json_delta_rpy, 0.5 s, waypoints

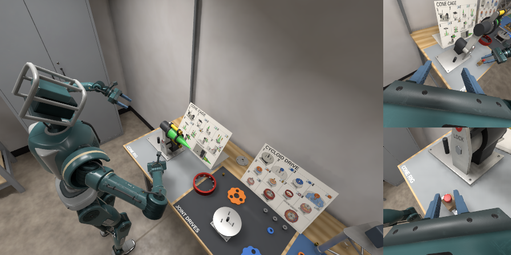R 413 -142 63, 39 67 -63, 86 -51 -1, 31. L 457 246 300, 57 -58 -58, -72 -70 -1, 74. Base. Camera 34 -837 1088, 52 53 -67, 75 -66 5

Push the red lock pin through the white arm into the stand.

{"right": {"position": {"x": 1.5, "y": 0.2, "z": -0.2}, "rotation": {"roll": 0.0, "pitch": -0.1, "yaw": -0.1}, "grip": 0.08}, "left": {"position": {"x": -0.1, "y": -0.2, "z": 0.1}, "rotation": {"roll": 0.1, "pitch": -0.1, "yaw": -0.1}}, "base": {"forward": 0.0, "left": -0.4, "turn_left": 0.0}}
